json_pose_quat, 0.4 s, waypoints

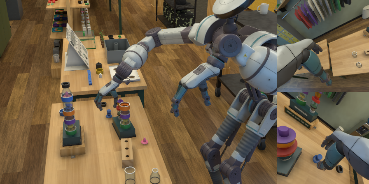R 682 -395 80, 0 0 -100, 98 -20 0, 67, tips 21 14 153, 34 102 154, 9 102 155. L 662 458 503, 1 0 -100, -100 0 -1, 119, tips 22 14 152, 30 -130 154, 6 -130 154. Base. Camera 1311 1374 1123, -38 -81 -45, -90 43 -1
{"right": {"position": [0.682, -0.395, 0.080], "rotation": [0.001, -0.776, -0.631, -0.001], "gripper": 0.067, "thumb": [0.021, 0.014, 0.153], "index": [0.034, 0.102, 0.154], "middle": [0.009, 0.102, 0.155]}, "left": {"position": [0.662, 0.458, 0.503], "rotation": [0.004, -0.707, 0.708, -0.002], "gripper": 0.119, "thumb": [0.022, 0.014, 0.152], "index": [0.030, -0.130, 0.154], "middle": [0.006, -0.130, 0.154]}, "base": [0.000, 0.000, 0.000]}

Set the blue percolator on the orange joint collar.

{"right": {"position": [0.679, -0.395, 0.076], "gripper": 0.059, "thumb": [0.021, 0.019, 0.153], "index": [0.034, 0.097, 0.154], "middle": [0.009, 0.097, 0.155]}}
